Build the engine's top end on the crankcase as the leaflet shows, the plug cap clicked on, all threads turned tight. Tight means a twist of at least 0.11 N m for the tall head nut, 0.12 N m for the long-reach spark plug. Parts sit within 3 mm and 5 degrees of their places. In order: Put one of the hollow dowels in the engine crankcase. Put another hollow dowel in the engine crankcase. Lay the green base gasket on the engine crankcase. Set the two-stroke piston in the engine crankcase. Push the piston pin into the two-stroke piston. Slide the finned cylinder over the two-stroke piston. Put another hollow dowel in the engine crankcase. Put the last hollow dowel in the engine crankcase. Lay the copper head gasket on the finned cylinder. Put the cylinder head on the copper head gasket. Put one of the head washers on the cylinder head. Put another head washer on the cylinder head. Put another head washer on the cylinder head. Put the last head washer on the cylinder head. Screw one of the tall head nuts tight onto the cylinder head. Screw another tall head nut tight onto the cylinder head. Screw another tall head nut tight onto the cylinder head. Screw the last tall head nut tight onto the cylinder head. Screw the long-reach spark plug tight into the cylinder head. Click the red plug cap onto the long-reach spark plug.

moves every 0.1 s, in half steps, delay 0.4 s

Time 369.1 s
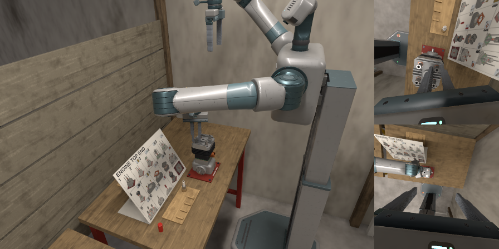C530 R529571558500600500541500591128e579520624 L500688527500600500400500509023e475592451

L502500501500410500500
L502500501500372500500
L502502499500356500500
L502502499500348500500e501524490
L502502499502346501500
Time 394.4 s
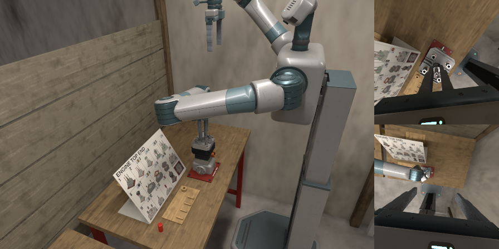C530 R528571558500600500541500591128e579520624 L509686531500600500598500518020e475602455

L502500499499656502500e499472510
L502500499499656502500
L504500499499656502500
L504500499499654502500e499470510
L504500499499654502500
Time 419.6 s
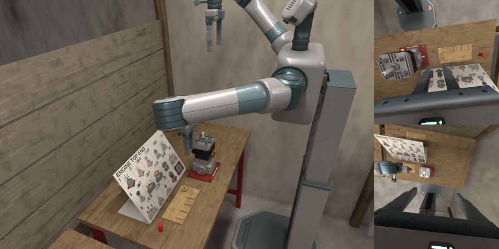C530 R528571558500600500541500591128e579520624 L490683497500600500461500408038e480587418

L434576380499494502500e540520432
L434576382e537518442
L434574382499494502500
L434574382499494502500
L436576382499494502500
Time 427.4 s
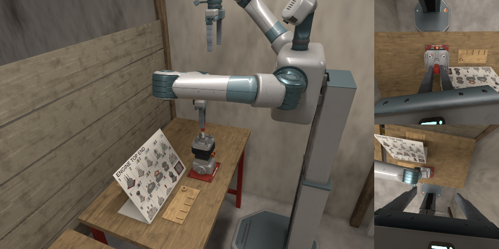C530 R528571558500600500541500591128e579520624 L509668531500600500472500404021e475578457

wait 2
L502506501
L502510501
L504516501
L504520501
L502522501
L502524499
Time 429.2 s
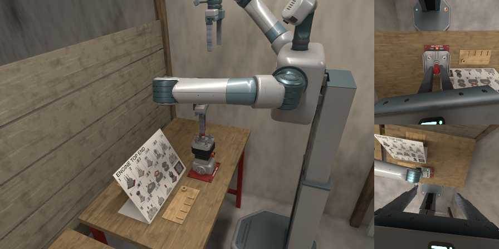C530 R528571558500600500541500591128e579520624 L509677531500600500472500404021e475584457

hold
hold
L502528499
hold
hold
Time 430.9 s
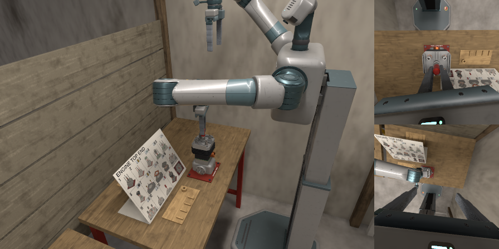C530 R528571558500600500541500591128e579520624 L509678531500600500472500404021e475586458

hold
hold
hold
hold
hold
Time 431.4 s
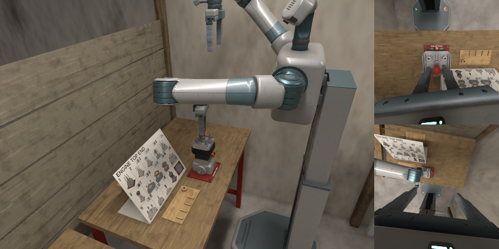C530 R529571558500600500541500591128e579520624 L509678531500600500472500404038e475585458

L502484499
L502462499
L501432496
L501408488500500500540
L501402461500500500540
L497410431500500500540e508436419
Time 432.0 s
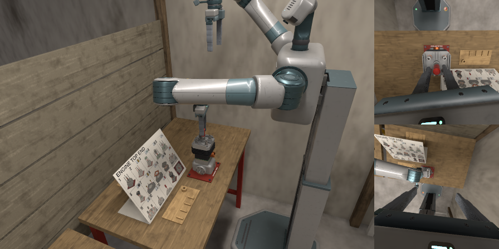C530 R528571558500600500541500591128e579520624 L509678531500600500472500404038e475585458

L493434398500500500522e511452387
L493454379e515470367
L494472374e520486364
L495480378e525492368
L497486399
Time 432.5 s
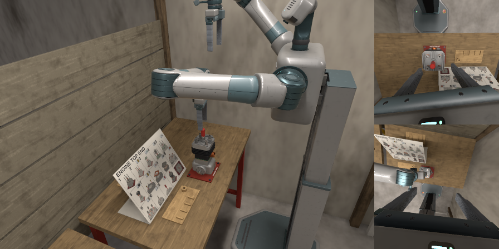C530 R529571558500600500541500591128e579520624 L509663527500600500472500404095e476575451

L498490425
L500494454
L500498477
hold
hold
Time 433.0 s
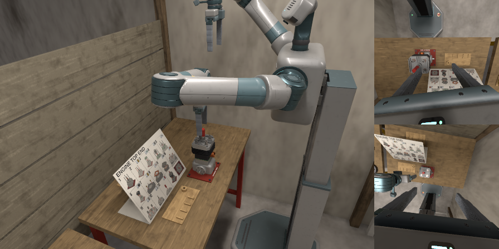C530 R528571558500600500541500591128e579520624 L507655503500600501472501404100e480570426

hold
hold
hold
hold
hold
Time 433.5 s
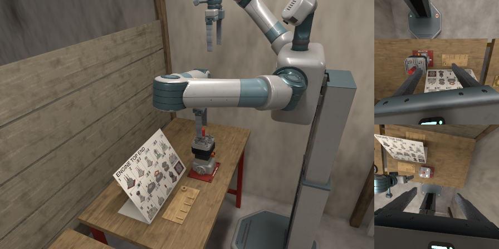C530 R528571558500600500541500591128e579520624 L507655499500600500472500404100e482571420

hold
hold
hold
hold
hold
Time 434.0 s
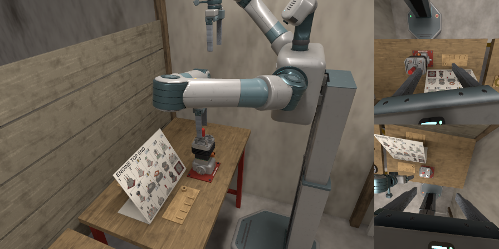C530 R528571558500600500541500591128e579520624 L507655499500600500472500404100e482571420

done
